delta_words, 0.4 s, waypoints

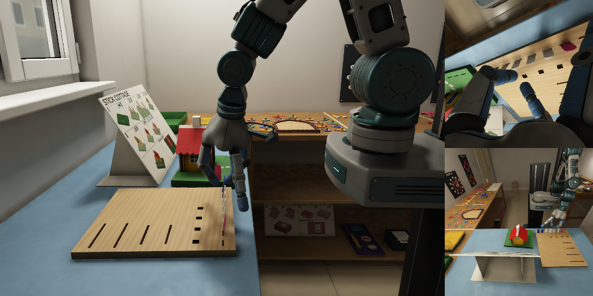R -5 279 685, -13 97 20, -94 -5 -35, 13, tips 0 -16 158, 124 0 139, 0 16 157, -124 0 138. Base. Camera 382, 0 29 96, 100 1 0

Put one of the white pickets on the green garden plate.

R right 4 down 18 near 61 cw 20 tipleft 1 open 1t500500500i500500500m500499500r501500500 B500500500
